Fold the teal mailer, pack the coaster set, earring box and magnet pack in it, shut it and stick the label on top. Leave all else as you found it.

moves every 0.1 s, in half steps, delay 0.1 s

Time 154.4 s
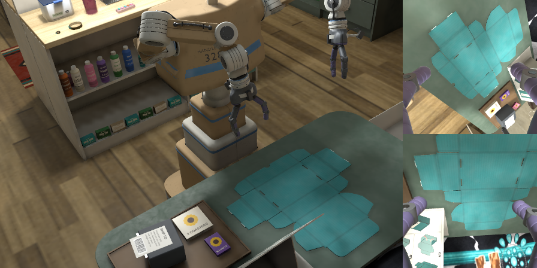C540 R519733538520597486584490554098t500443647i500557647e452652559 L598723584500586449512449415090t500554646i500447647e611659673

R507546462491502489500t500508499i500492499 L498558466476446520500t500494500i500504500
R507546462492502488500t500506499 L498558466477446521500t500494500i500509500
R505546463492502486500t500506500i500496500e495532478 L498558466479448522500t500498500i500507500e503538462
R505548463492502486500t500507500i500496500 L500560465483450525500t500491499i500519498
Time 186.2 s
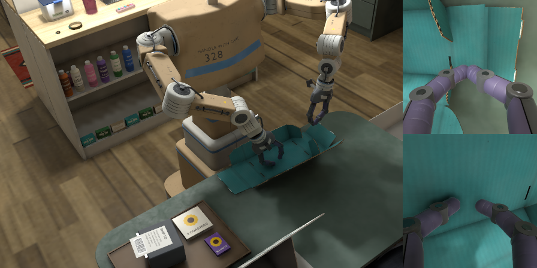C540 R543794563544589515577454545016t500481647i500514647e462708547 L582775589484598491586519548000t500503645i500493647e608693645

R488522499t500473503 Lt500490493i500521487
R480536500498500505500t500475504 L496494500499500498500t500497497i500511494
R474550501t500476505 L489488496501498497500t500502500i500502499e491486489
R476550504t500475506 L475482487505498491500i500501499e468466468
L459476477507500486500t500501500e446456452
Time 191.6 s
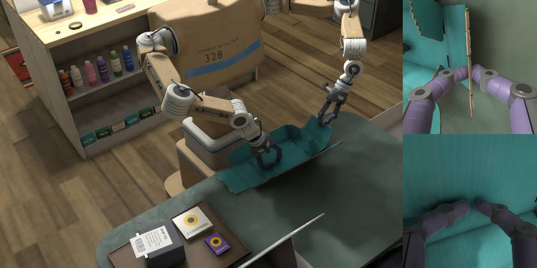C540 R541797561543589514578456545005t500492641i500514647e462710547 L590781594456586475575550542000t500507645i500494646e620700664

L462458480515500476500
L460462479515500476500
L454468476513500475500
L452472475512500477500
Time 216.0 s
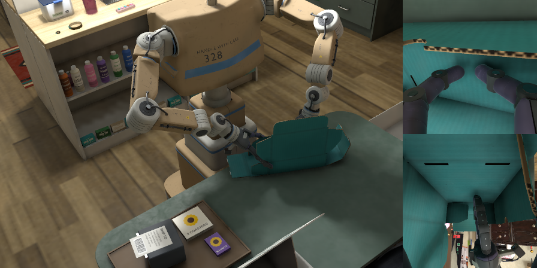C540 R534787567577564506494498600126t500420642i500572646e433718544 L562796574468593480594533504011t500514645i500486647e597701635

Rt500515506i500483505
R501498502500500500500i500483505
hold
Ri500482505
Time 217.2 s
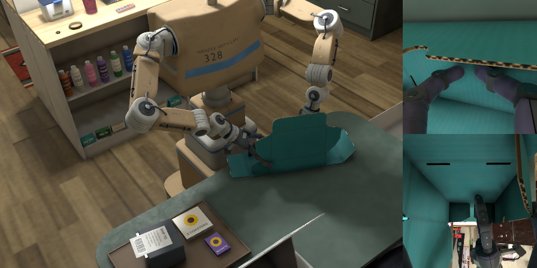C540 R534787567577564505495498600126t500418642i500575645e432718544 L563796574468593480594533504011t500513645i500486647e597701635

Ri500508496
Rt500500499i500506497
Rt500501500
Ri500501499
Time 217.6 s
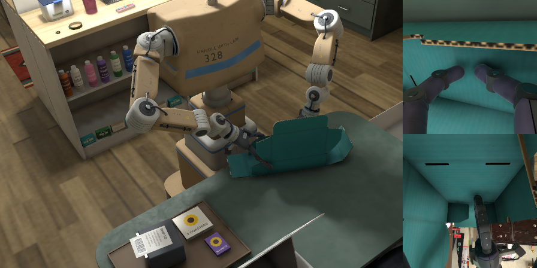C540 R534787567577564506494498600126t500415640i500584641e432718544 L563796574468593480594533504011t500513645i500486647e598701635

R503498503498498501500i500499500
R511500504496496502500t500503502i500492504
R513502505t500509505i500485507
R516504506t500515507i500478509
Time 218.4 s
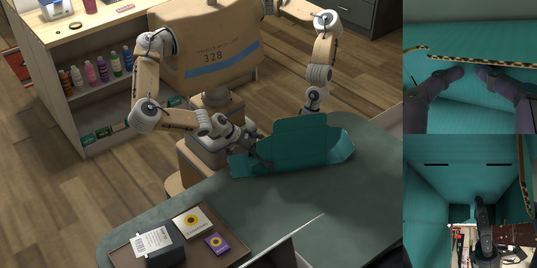C540 R536788567577564504495500600126t500419641i500575645e435719545 L563796574468593480594533504011t500514646i500486647e597701635

hold
Rt500505503
hold
Rt500506503i500499500
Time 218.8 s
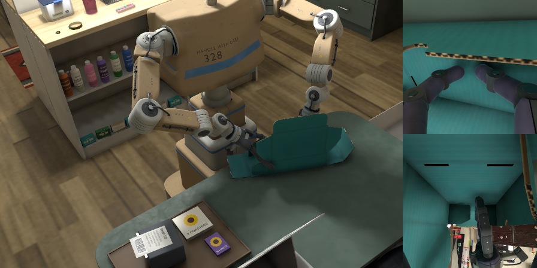C540 R536789567577564504495500600126t500416641i500579643e435719545 L563796574468593480594533504011t500514646i500486647e598701635

hold
R507498506
R507496506500492500500t500506503
R508496503500490500500
R508494503498488501500t500505503
R506494504499488503500t500502501
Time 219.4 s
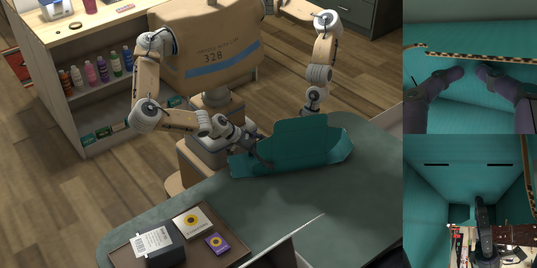C540 R536788567577564506493500600126t500418641i500579643e434719544 L563796574468593480594533504011t500514646i500486647e598701635

R506494504t500499500i500501500
R506492504498492501500t500499499i500501499 Lt500509503
Rt500502501i500503499
R504490505t500504502
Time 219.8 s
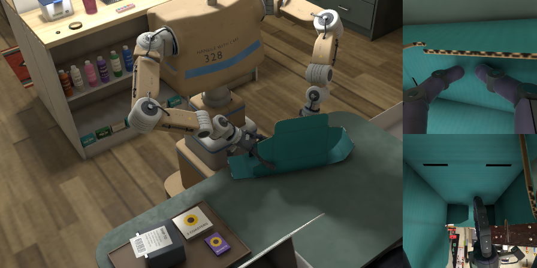C540 R536788567576564508490499599126t500415639i500580643e434718544 L563796574468593480594533504011t500514645i500486647e598701635

R502490504i500501500 Lt500509504
Rt500506504i500491504
R502492505t500504503i500490504
R501490506t500505503
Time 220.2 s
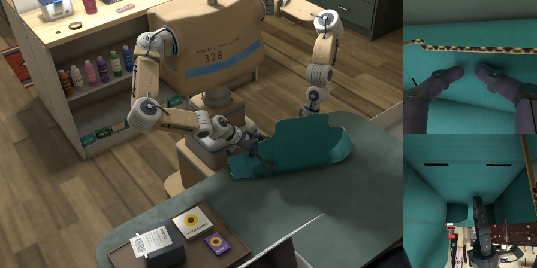C540 R536788566576564509489499599126t500417641i500579643e434718544 L563796574468593480594533504011t500514645i500486647e598701635

R502490505t500505502
Rt500511505i500492504 Lt500509504
R504492505i500492504
Ri500492504
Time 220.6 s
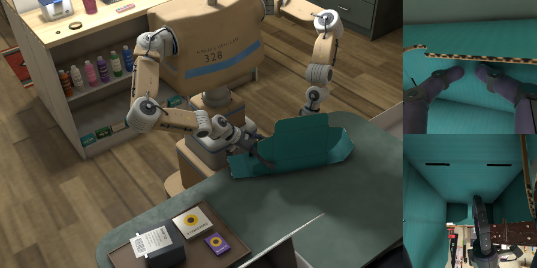C540 R535787566576564509489499599126t500422643i500574646e433717544 L563796574468593480594533504011t500513645i500486647e598701635

hold
Rt500507503i500493503
Ri500491503
Rt500508503i500489503
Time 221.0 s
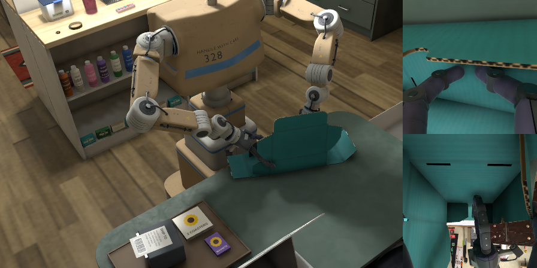C540 R535787566576564509489499599126t500423645i500573647e433717544 L563796574468593480594533504011t500513645i500486647e598701635

Rt500509504i500487504 Lt500509505
hold
Rt500511504i500486504
Rt500512504i500484504
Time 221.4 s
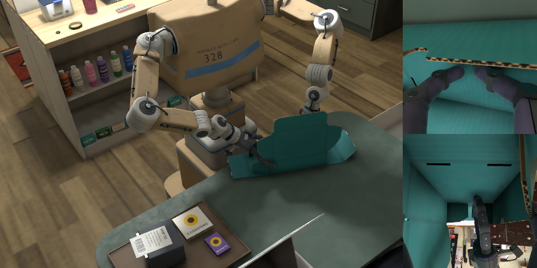C540 R535787566576564509489499599126t500423645i500571647e433717544 L563796574468593480594533504011t500513646i500486647e598701635

Rt500513505i500483505 L491512509
Rt500513505i500481505 L491488510
R506492504 L491464510t500510503
R497496499496492502500 L492464506501494502500t500506501
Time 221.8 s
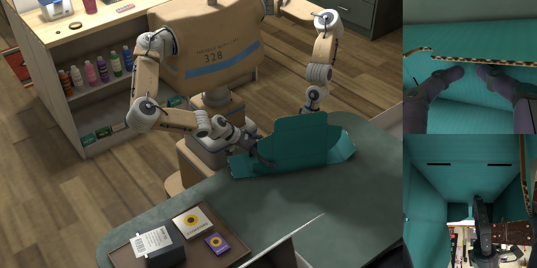C540 R535787567577564509489499599126t500425645i500571647e433717544 L562794575468593481594533504015t500517648i500486647e598700635

R489498496498488501500t500512503i500479504 L488480503501490502500t500500499
R485500491499484503500t500513503i500480504 L482490504501486502500t500494497
R484502488499482503500 L480492504500484500500t500493497
R483502486498482501500 L476490506498482501500t500494498
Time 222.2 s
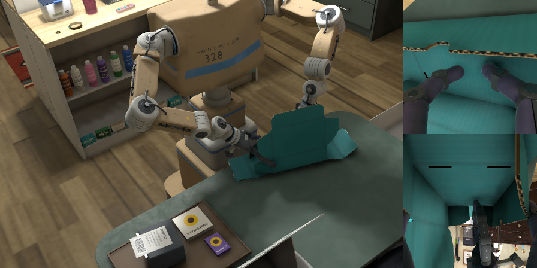C540 R534786565575564516480499598122t500428646i500568648e432715543 L559789575469593479593534512017t500519648i500486647e599697636

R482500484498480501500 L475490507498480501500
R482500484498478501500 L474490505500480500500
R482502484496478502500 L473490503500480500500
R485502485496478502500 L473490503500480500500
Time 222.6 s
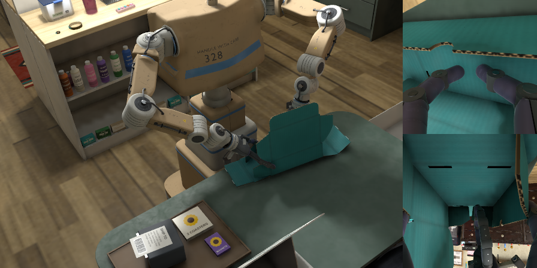C540 R530786562573563527466499594122t500429647i500567648e430713543 L554788576472593474591534525012t500515646i500486647e599697636

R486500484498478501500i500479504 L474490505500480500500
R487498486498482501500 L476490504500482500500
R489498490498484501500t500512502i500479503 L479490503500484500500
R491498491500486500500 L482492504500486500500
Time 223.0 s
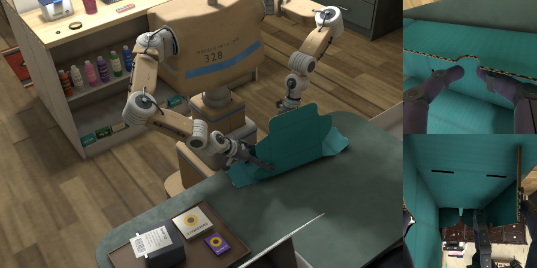C540 R527787558568564536453500588116t500431647i500563650e432711542 L549786576476593471586534538012t500515646i500486647e597697634

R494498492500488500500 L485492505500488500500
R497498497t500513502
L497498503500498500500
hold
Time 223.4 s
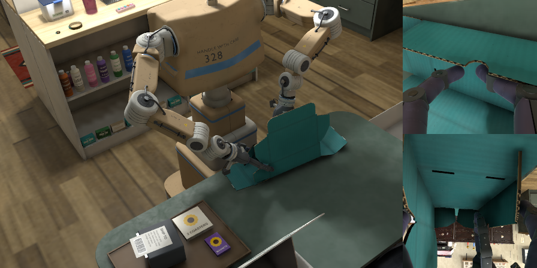C540 R526787557565564541447500585114t500432646i500563649e433710542 L546785576479593469583534544012t500515646i500486647e596697634

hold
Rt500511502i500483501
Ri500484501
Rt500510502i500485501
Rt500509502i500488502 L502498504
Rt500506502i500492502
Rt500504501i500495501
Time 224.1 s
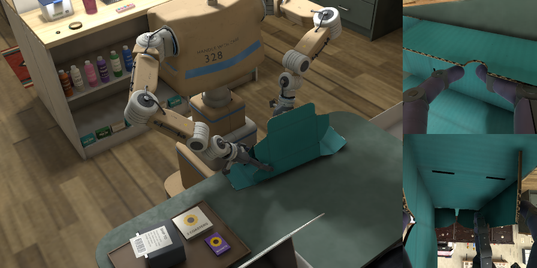C540 R526787557565564541447500585115t500431646i500563648e433710542 L546785576479593469583534544012t500515646i500486647e596698634

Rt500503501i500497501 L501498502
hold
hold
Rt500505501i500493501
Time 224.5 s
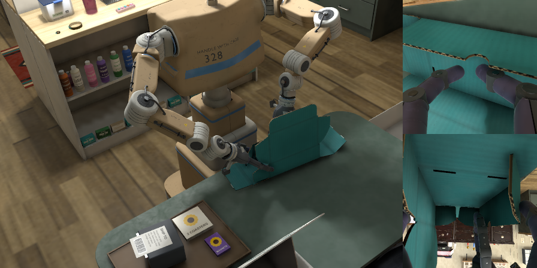C540 R526787557565564541447500585116t500432646i500564648e433710542 L546786576479593469583534544012t500515646i500486647e596698634

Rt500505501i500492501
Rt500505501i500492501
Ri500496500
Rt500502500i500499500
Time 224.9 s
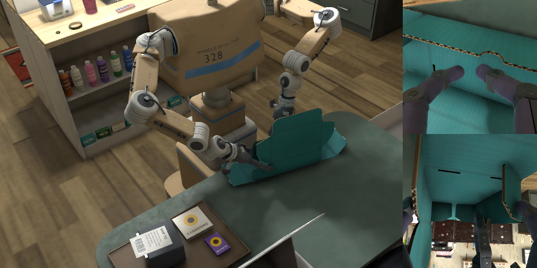C540 R526787557565564541447500585107t500436647i500559649e433710542 L546786576479593469583534544012t500515646i500486647e596698634

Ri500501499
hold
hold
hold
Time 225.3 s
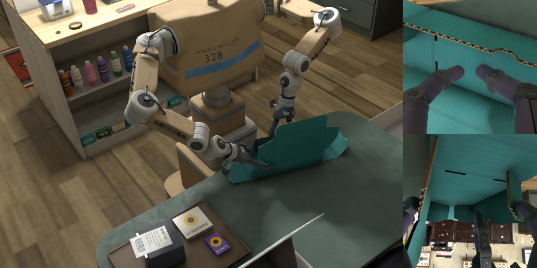C540 R526787557565564541447500585108t500436647i500561648e433710542 L546786576479593469583534544012t500515646i500486647e596698634

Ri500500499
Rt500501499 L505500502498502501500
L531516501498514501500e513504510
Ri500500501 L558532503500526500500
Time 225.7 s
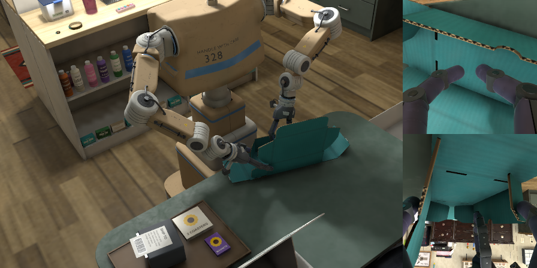C540 R526787557565564541447500585109t500436646i500562647e433710542 L547786576478592469584534542012t500515646i500486647e597698635

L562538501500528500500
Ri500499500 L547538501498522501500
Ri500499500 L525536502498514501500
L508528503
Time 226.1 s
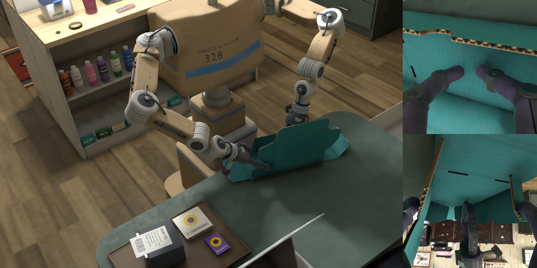C540 R526787557565564541447500585110t500436646i500564647e433710542 L558795576472592473590534526012t500515646i500486647e600702637

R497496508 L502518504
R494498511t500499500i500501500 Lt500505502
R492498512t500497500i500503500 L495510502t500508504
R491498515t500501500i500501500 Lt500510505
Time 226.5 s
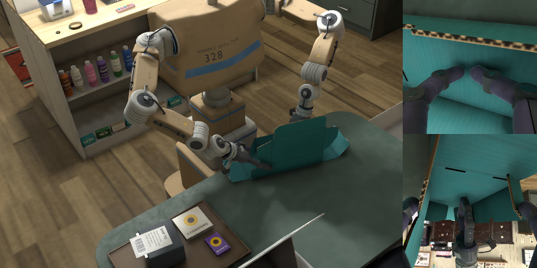C540 R525787558565564541447500585114t500434645i500565647e432710542 L560797576472592473590534525006t500508643i500486647e600703637

R491498515t500500501i500502500 Lt500511505
R490498513t500497501i500505501 Lt500512506
R490498513t500485496i500520493 L495510502t500513506
R495500513t500493499i500508498 Lt500515506
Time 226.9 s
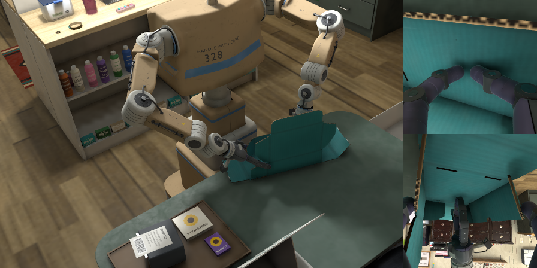C540 R523787561565564541447501585126t500428645i500571647e430710543 L559797576472592473590534525006t500509643i500486647e600703637

R509504516503510497500t500487493i500512493 Lt500516506
R525508517505520491500t500494497i500502499e498526505 Lt500516506
R534510518505524487500t500486490i500514491e499534507 Lt500517507
R534508518505526487500t500499498i500502499e498540510 Lt500518507
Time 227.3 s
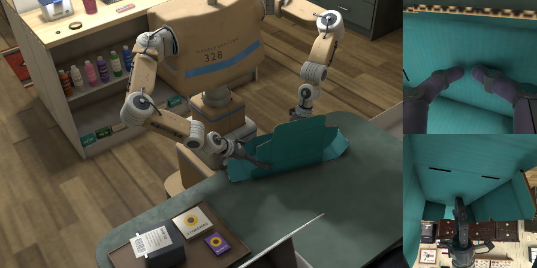C540 R525788563570561537453500588126t500415639i500582642e429713543 L559796576472592474590534525007t500510644i500486647e600703637

R534508518505526487500t500491490i500513491e499544513 Lt500519507
R533508516505524487500t500498497i500505496e502542514 Lt500519506
R522506510504516489500t500497497i500506495e504530509 Lt500520506
R508502503t500499500i500499500 Lt500520506
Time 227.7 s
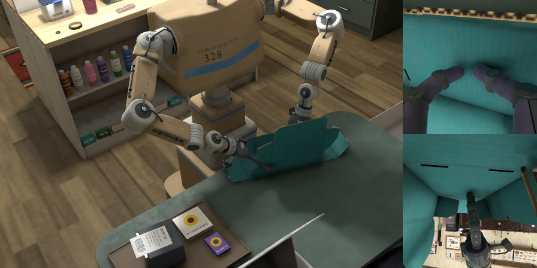C540 R533790566582552524472501596126t500403629i500595633e429722546 L559796576472592473590534525009t500511645i500486647e600703637

R502502499t500504504i500493505 Lt500521506
R501500497502500499500t500504504i500494504
R501500497504500498500t500505504i500493504
R500500500t500504503
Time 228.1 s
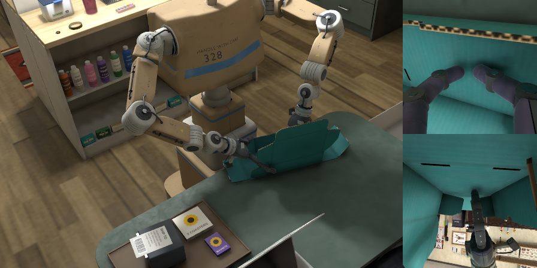C540 R533790565583551522473501596126t500403630i500592635e428723546 L559796576472592474590534525009t500512645i500486647e600703637

R500500500502498499500i500497502 Lt500521506
R501500497501498497500
R501500497503500497500
R499500498
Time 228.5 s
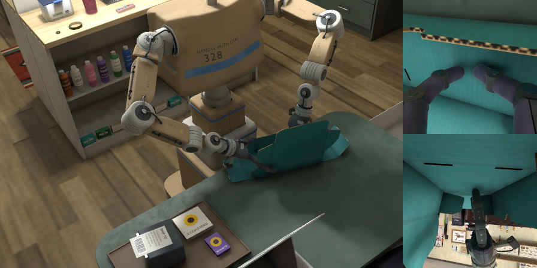C540 R533790565584549523473501596126t500405631i500590636e428723546 L559796576472592474590534525009t500512645i500486647e600703637

R499500498 Lt500522506
R500500500
hold
Rt500501501
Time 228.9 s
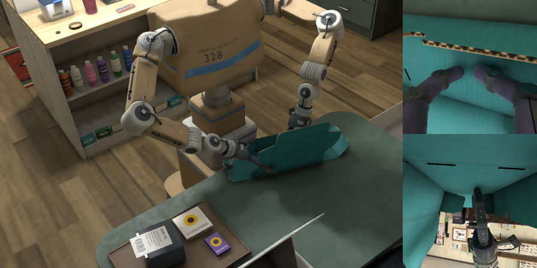C540 R533790564584548523473501596126t500405632i500589637e428723546 L559796576472592474590535525010t500512645i500486647e600703637

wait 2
R501498502501500506500
R503496503499502513500
R503494503498502516500t500505503i500495502
R506492504496502515500t500503503i500496502
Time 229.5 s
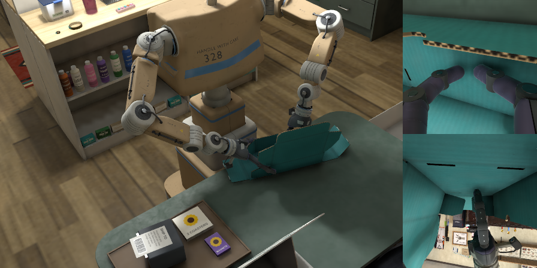C540 R533790564582554522474500597126t500405632i500589637e429721545 L559796576472592474590534525010t500512645i500486647e600703637

R508492503496502515500t500500501i500499500
R508490503496502515500t500500501i500505497
R503490503i500506496
R501488502497498503500i500500501
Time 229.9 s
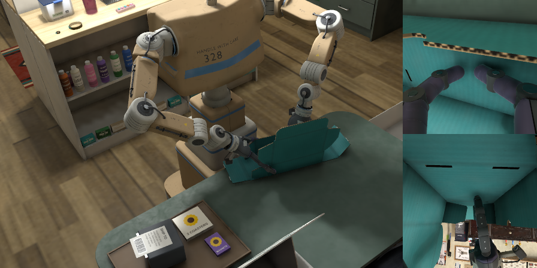C540 R533790564576561519476499597126t500406633i500589637e432718544 L559796576472592473590534525010t500513645i500486647e600703637

R499488503t500505503i500492505
R499488503
R498488501t500504502i500492504
R498488501t500503502
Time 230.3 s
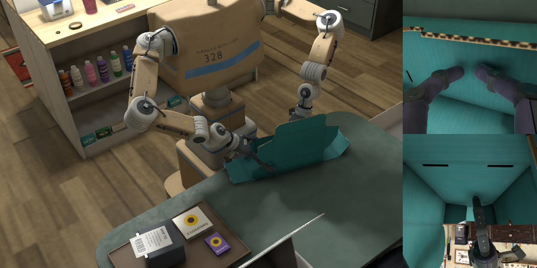C540 R533789565575563520476498597126t500411636i500586639e431717544 L559796575472592473590534525011t500513645i500486647e600703637

R496490502
R496490502i500496502
R496490502i500496502 Lt500520505
R497490503t500501501i500495503
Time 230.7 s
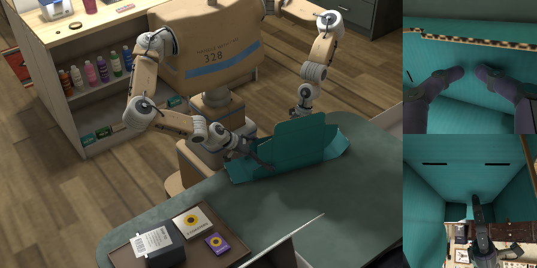C540 R532788565576562520476498597126t500414638i500582640e430716544 L559796575472592473590534525011t500513645i500486647e600703637

R497488503t500502501i500495503
Rt500504502i500493503 Lt500519506
Rt500505503i500492504
Rt500513507i500485507
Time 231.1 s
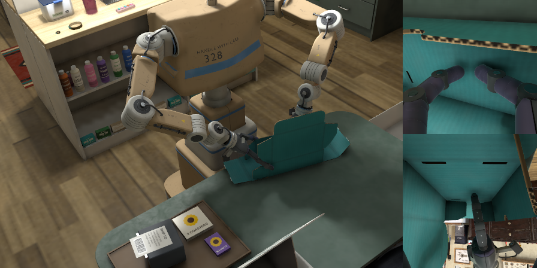C540 R531787565576562520476498597126t500416640i500578643e429716544 L559796575472592473590534525011t500513644i500486647e600703637

Rt500515507i500483507
Rt500511506i500489505 Lt500518506
Rt500507504i500497502
Rt500505502i500500501
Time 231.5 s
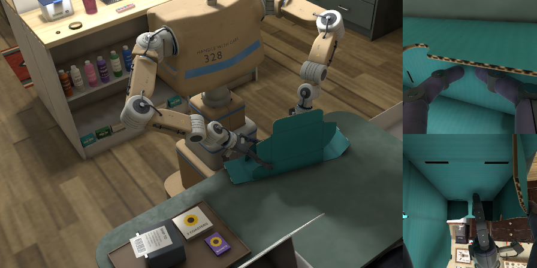C540 R531787564576562519477499597126t500422644i500569648e429716544 L559796575473592473591534525011t500514645i500486647e600703637

Rt500504502i500501500
Rt500503501i500501499 Lt500518506
R499494503500500500500i500502499 Lt500517506
hold
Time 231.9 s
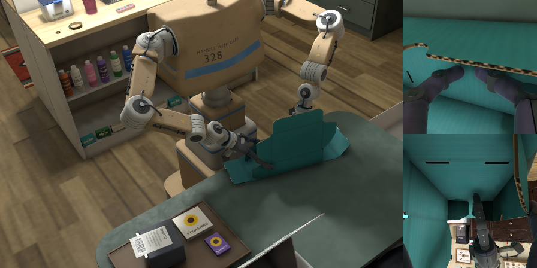C540 R531787564576562519477498597126t500421644i500571647e428716544 L559796575473592473591534525011t500513645i500486647e600703637

hold
hold
hold
R499494503500500500500
hold
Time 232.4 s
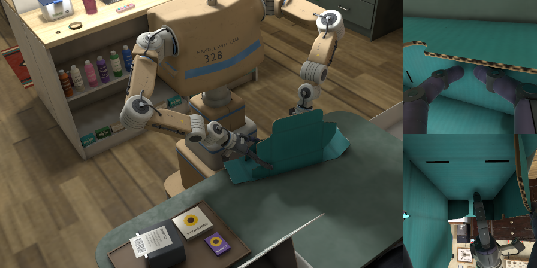C540 R531786564576562519478497597126t500422644i500573647e428716544 L559796575472592473590534525010t500512645i500486647e600703637

hold
hold
R499494503500500500500
hold
hold
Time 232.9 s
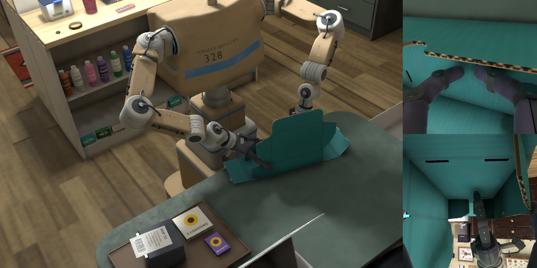C540 R530786564577561520478495597126t500423644i500573647e428716544 L559796575472592473590534525010t500512645i500486647e600703637

hold
R501500502t500501501 L500490504
Rt500501500 L501466502
Rt500498500i500501500 L503470501
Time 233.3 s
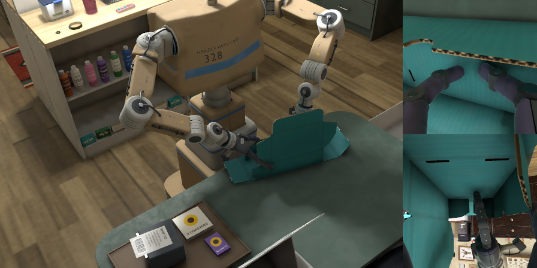C540 R531786564577561520478495597126t500423644i500574646e428716544 L559793575472592474590534525024t500526650i500486647e601701637

Rt500496498i500503498 Lt500496499
Rt500494497i500505497 Lt500487496
R499498503t500496497i500506496 L499496503t500487496
Ri500506497 Lt500492497
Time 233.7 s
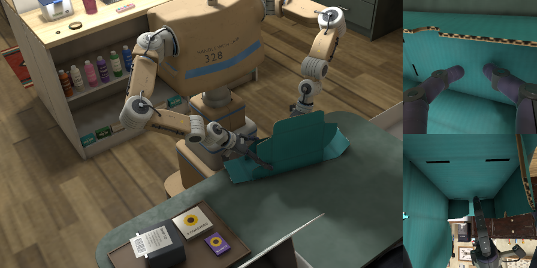C540 R531786564576561520478496597126t500417641i500579643e428716544 L559791575472592474590534526016t500518647i500486647e601700638

Rt500501500
hold
Rt500502501
Rt500502501i500499500
R502500504498500501500t500504502i500494503 L499490503t500501500i500499500
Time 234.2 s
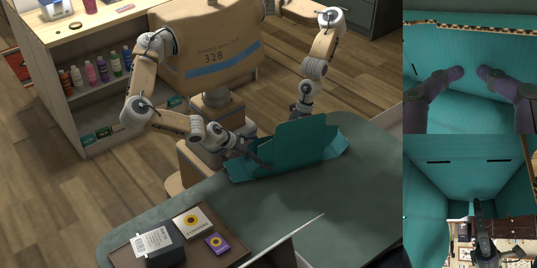C540 R531786564576561520478496597126t500417641i500584641e428716544 L559791575472592474590534526013t500515646i500486647e601700638

R505506506496500500500t500508503i500487505 L500474504499502498500
R505510506494498501500t500512505i500480507 L505462506498510495500t500500499
R502508505494498501500t500514506i500477508 L519456509496528486500t500499500
R502506504495500502500t500509504i500487504 L534454511493546479500t500501500i500499500
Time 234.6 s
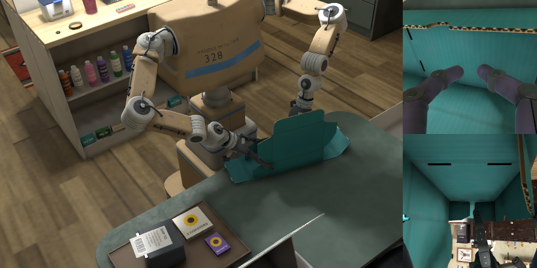C540 R531788564576562518477499597126t500425645i500571646e429717544 L561785576474593475594530516014t500515646i500485647e602694638

Rt500509504i500491504 L542456512489560476500t500501500
Rt500506503i500495503 L550462513488568473500i500499500e497444508
Rt500504502i500497502 L551470512490570472500i500499500
Rt500502501i500497501 L548480509490570474500t500501500i500499500
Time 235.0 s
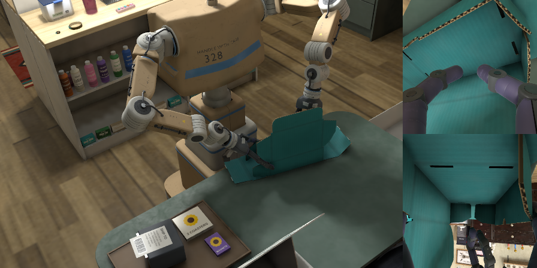C540 R532788564576563517478500597126t500426646i500573647e429717544 L570778578480595477596513474016t500516646i500484647e602685640

Rt500502501i500498501 L545492508491570475500i500499500
Rt500501501i500499501 L545498508491570475500t500501500i500498500e501496502
L547502507491572475500i500499500e509510505
Ri500499500 L545506508492568477500t500501500i500499500e508514503
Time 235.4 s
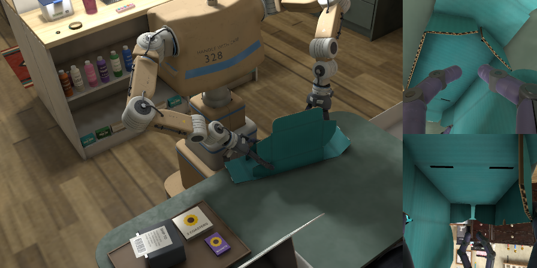C540 R532788564576563517478501597126t500424645i500575646e430717544 L581776580487597479565492424018t500517646i500483647e602680642

Rt500502501i500499500 L542514510493564479500i500499500e508514503
L536532508495552483500e512532501
L525562506497530488500e505552491
Ri500500501 L509568505498512495500e499552487
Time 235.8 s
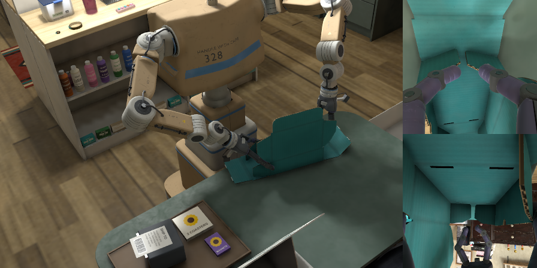C540 R532788564576563517478501597126t500423645i500575646e430717544 L589782581491598480533484407020t500518646i500482647e604684643

L488538499e494532487
Ri500499500 L473508494
L469500494
L468498492500500500500
